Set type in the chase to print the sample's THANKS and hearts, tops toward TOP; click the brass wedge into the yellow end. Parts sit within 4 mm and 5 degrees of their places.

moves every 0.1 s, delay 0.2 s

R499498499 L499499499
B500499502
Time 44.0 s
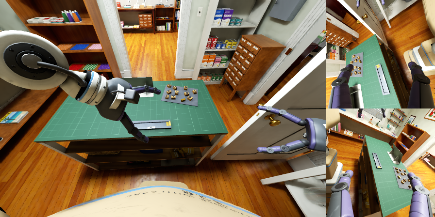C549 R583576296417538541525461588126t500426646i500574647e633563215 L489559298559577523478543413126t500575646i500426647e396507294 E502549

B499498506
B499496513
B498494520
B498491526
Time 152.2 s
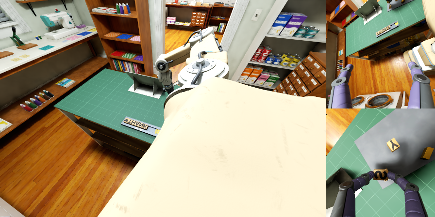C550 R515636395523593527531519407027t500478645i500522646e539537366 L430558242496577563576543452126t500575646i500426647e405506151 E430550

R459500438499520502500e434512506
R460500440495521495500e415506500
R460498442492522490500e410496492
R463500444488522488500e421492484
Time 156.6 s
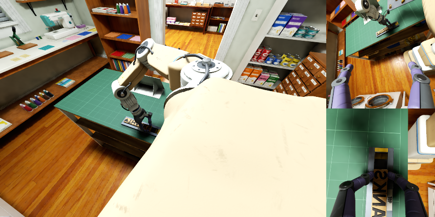C550 R475648337535593487465500406027t500478645i500522646e487544359 L430558242496577563576543452126t500575646i500426647e406506152 E430550

Rt500499500i500500501 L501501500500499499500
Rt500498500i500503500 L500506502501498497500
Rt500496500i500505500 L500512505501496494500
R501499499t500495500i500507500 L498523509502492490500
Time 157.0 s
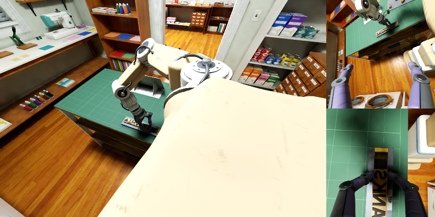C550 R475648337534593487465500406029t500476646i500522646e487544359 L430558242496577563577543452126t500575646i500426647e405506152 E430550

Rt500494500i500507500 L497533514503488486500
Rt500494500i500507500 L496543519504485482500
Rt500498500i500506500 L495552523505482478500
R501497499t500501500 L494558526506481476500
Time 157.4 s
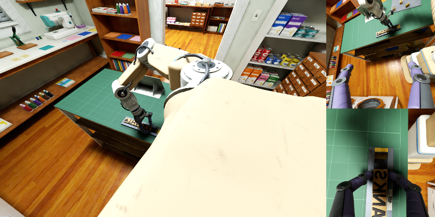C550 R475648337534593487465500406040t500471646i500527646e487544359 L429568246500576565587532462126t500575646i500426647e402515155 E430550

R501494499i500503501 L494561527506480475500
R501487499i500499501 L494564527506478474500e509565500
R501480499i500497500 L494563527506478474500e511549503
R501474498 L493563527506478474500e512542507
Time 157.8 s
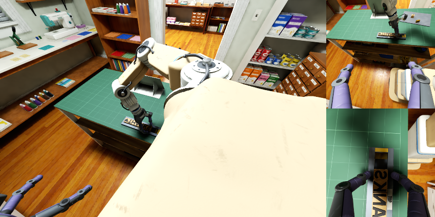C550 R476647337534593487465500406047t500469646i500533646e488544359 L427591258507571571599502488126t500575646i500426647e400542158 E430550

R501472498 L493563527506478474500e517547511
R501472499i500499500 L494563527506478474500e520545517
R501473499 L494563527506478474500e521538526
R500479499 L493561527506479475500e524535532
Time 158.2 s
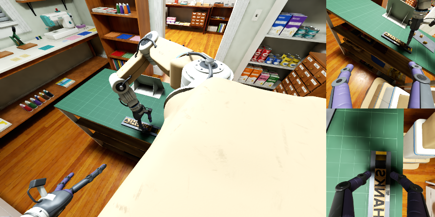C550 R475638337534593487465500406044t500470646i500530646e490538361 L424618270510562578592464517126t500575646i500426647e406562162 E430550

R500487499 L493559527506479476500e533540534
R501493498 L495553524506480478500e539540533
L496544520505483482500e541533533
L497535515504487486500
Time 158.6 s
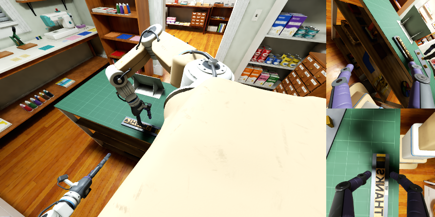C550 R476630337534593487465500406043t500470646i500530646e492534362 L421644282508553584564433537126t500575646i500426647e416578174 E430550

L498525510502490490500
L499513505501494494500
L499505502501496497500
L500501500
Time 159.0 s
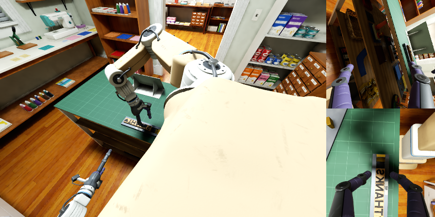C550 R475629337534593487465500406043t500470646i500530646e492533362 L419660289503548588540419543126t500575646i500426647e431588186 E430550

hold
hold
L501498499
hold
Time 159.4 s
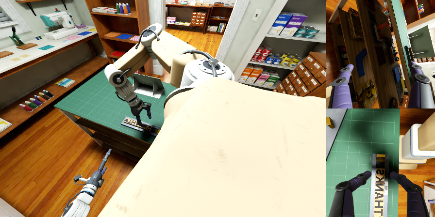C550 R475629336534593487465500406043t500470646i500530646e492534362 L419662290501547588536418544126t500575646i500426647e434589189 E430550

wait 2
R499498499502501499500
R497498498504501499500e488494494
R494497497506501499500
R492496497509501498500
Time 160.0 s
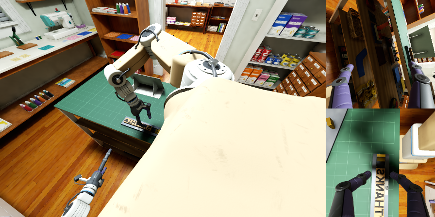C550 R475629337535593488464502407043t500470646i500530646e491533362 L419662290501547588536418544126t500575646i500426647e433589189 E430550

R489496497513502499500e472490484
R486496496517503501500e467488478
R482494495520504505500e468490476
R480493495523505509500e467489472
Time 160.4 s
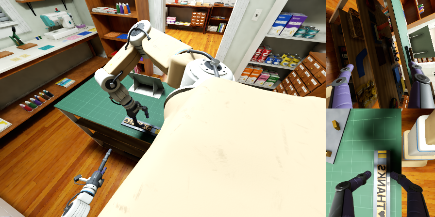C550 R471628336536593501462516409043t500470646i500530646e483530357 L419662290501547588536418544126t500575646i500426647e434589189 E430550

R479493495522506516500e474487476
R480493494519506522500
R481492494513507527500
R482492494507507529500
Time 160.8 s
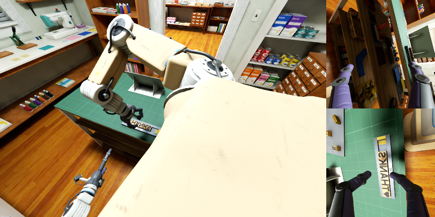C550 R462626336522594528451535420043t500470646i500530646e470526348 L419662290501547588536418544126t500575646i500426647e434589190 E430550

R485492494499508528500
R487493493493508526500
R491493492488508522500
R494493491486508518500
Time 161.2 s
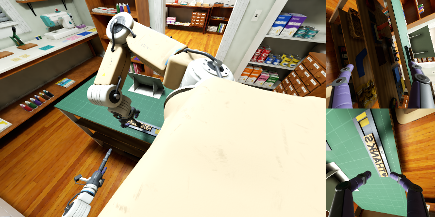C550 R454624334488594533432517429043t500470646i500530646e471524348 L419662291501547588536418544126t500575646i500426647e434589190 E430550

R497492490483508514500
R500492490481508511500
R503492489478508507500
R507492488476508504500
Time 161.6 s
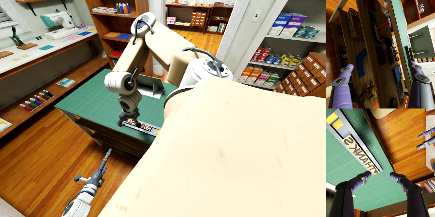C550 R450621330469594516423485438043t500470646i500530646e486526359 L419662290501547588536418544126t500575646i500426647e434589190 E430550

R509492486475507499500
R511492485474507493500
R513492484475507487500
R515492484477506481500
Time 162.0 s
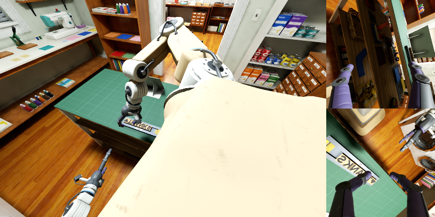C550 R453619325467594489417465456043t500470646i500530646e509530367 L419662290501547588537418544126t500575646i500426647e434589189 E430550

R516493484484505477500
R517493484489505473500
R515493485495505475500
R514494486500504478500
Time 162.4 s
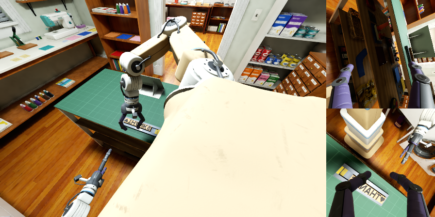C550 R459616318490593465406480473043t500470646i500530646e511529367 L419662290501547588536418544126t500575646i500426647e434589189 E430550

R513495488503503482500
R510496490504502486500
R507497493504501491500
R505498494503501494500e485494493
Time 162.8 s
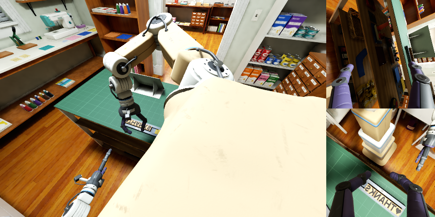C550 R466615313515592465403508479043t500470646i500530646e498526364 L419662290501547588536418544126t500575646i500426647e434589190 E430550

R504498496502500497500
R502498498501500498500
hold
R501499499
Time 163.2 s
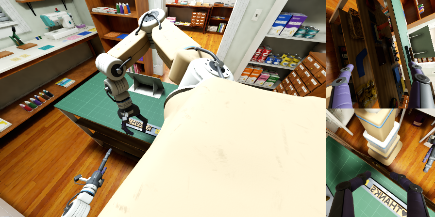C550 R467614312522592468403516480043t500470646i500530646e492523362 L419661290501547588536418544126t500575646i500426647e433589189 E430550

hold
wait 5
R501498499500499501500
R503498501500499502500
R504498504499498503500
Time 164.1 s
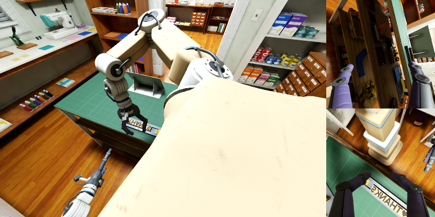C550 R467614312522592468403517480043t500470646i500530646e492523361 L419661290501547588536418544126t500575646i500426647e433589189 E430550

R506497509497496505500
R509496513496495508500
R512496518496493512500
R515495523496491516500
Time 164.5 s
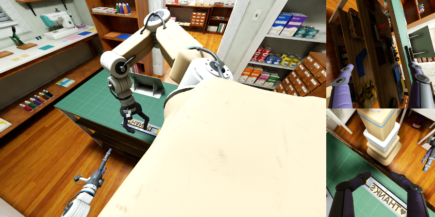C550 R469613315518592466404510476043t500470646i500530646e496524363 L419661290501547588536418544126t500575646i500426647e434589189 E430550

R518494529498488521500
R521493534501486526500
R524493537508485528500
R527493540516483529500
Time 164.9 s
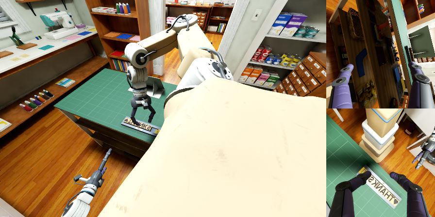C550 R475611326499593463409484462043t500470646i500530646e520527368 L419661290501547588536418544126t500575646i500426647e433589189 E430550

R528493542524481524500e573521470
R530492545531480518500e560505467
R531491548534479509500e545489472
R530491548533478501500e530483479
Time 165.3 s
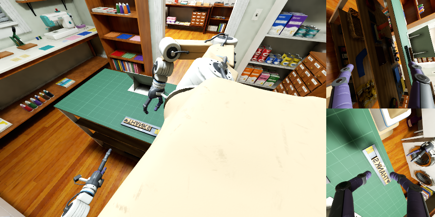C550 R484609344470594482432466435043t500470646i500530646e554540359 L418661290501547588537418544126t500575646i500426647e433589189 E430550

R530491547529478494500e517477487
R530491546525478491500e510473490
R531491547522477489500e508475491
R532491546518476488500e505487493
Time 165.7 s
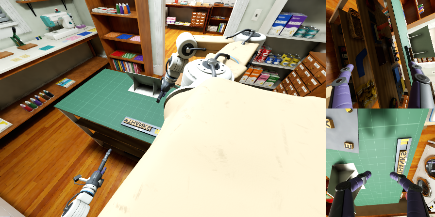C550 R497606365470595513458499409043t500470646i500530646e569534349 L418662290501547588536418544126t500575646i500426647e433589190 E430550

R534490546514476487500
R534491545512476489500
R535491545510475490500
R536491545509475490500
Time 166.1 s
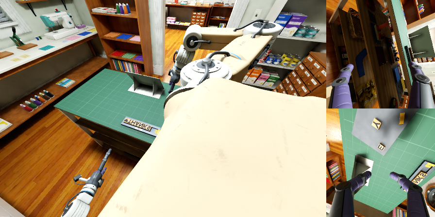C550 R511603384479594526492525403043t500470646i500530646e573527345 L418662290501547588536418544126t500575646i500426647e433589189 E430550

R536491543508476490500e500496500
R537491543507475491500
R538491543507475490500
R537491541507476489500
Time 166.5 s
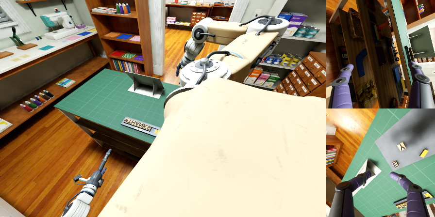C550 R526600403482594529530534411043t500470646i500530646e574524343 L418662290501547588536418544126t500575646i500426647e433589189 E430550

R536491540506477488500
R535491538506478488500
R532493534505480488500
R528493530504482488500
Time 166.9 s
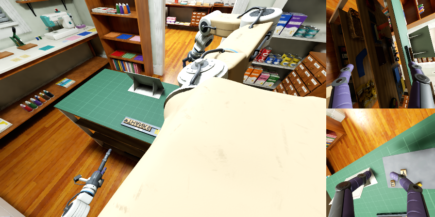C550 R542597421486594531563533430043t500470646i500530646e569520347 L418662290501547588536418544126t500575646i500426647e433589189 E430550

R524494526503485489500
R520495521503488491500
R516497516502490492500
R512497512502492494500
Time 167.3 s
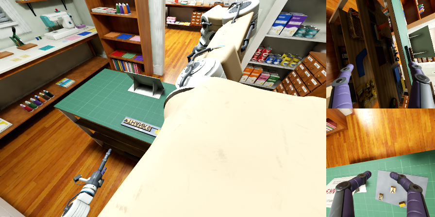C550 R554595433492594532583524449043t500470646i500530646e559518355 L418662290501547588536418544126t500575646i500426647e433589189 E430550

R509498507501495495500
R506498504501497497500
R503498501
hold
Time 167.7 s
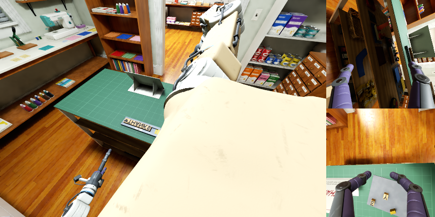C550 R558594438496594533589518458043t500470646i500530646e551519359 L418662290501547588536418544126t500575646i500426647e433589189 E430550

hold
hold
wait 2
R500499496
hold
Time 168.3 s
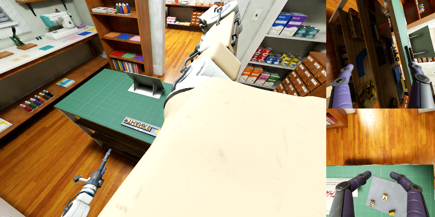C550 R559594439497594533590517459043t500470646i500530646e550520360 L418662290501547588536418544126t500575646i500426647e433589189 E430550

R501498496
hold
hold
hold
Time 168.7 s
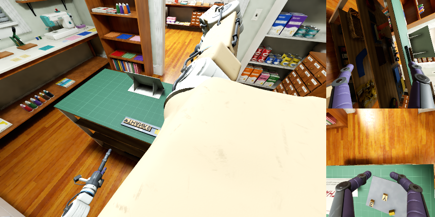C550 R559594439497594533590517459043t500470646i500530646e550519360 L418662290501547588536418544126t500575646i500426647e433589189 E430550

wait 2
R503499494500501500500
R507500490499503500500
R518503480499509499500
R529507468499515499500
R541510455502521499500
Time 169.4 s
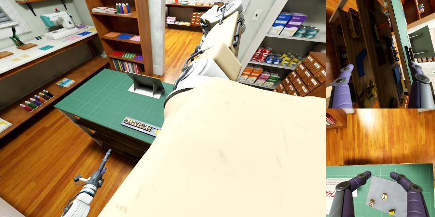C550 R559594438497594533589517458043t500470646i500530646e552519359 L418662290501547588536418544126t500575646i500426647e433589189 E430550

R548513446503525498500
R551516443502526500500
R549516445499526502500
R550515447493526507500
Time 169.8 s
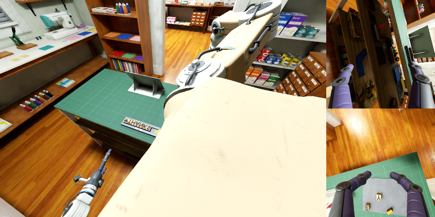C550 R576599421509594534574517434043t500470646i500530646e571517344 L418662290501547588537418544126t500575646i500426647e433589189 E430550

R549514450487524511500
R545512455486522511500
R537509463488518508500
R523504475493512505500
